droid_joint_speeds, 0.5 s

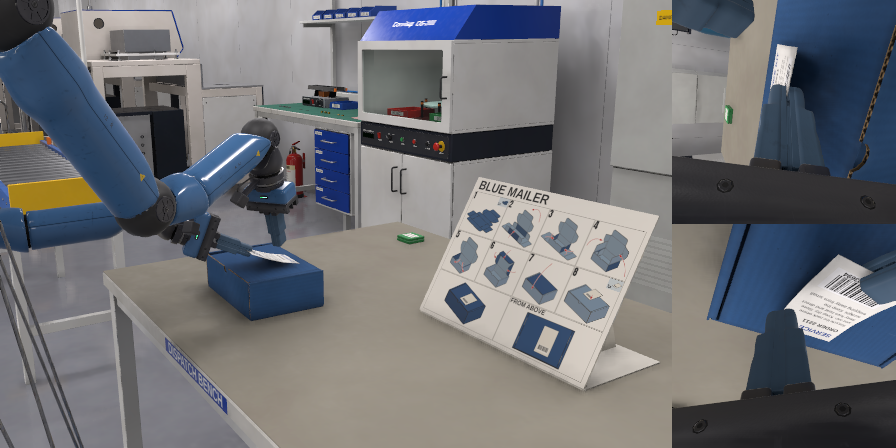R joints -29 29 81 1 -95 -6, 582 66 948, 22 14 -97, -57 82 -1, 0. L joints -6 -15 107 23 -27 71, 532 125 917, 88 -28 -39, -41 1 -91, 0. Torso joints 726. Base. Camera -45 -1251 1342, 49 84 -24, 86 -50 -1

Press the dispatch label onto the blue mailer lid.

[-0.17, 0.15, -0.52, -0.05, 0.37, 0.19, 1.00, -0.02, -0.02, -0.11, 0.04, 0.14, -0.04, 1.00, 0.000, 0.000, 0.000, 0.000]
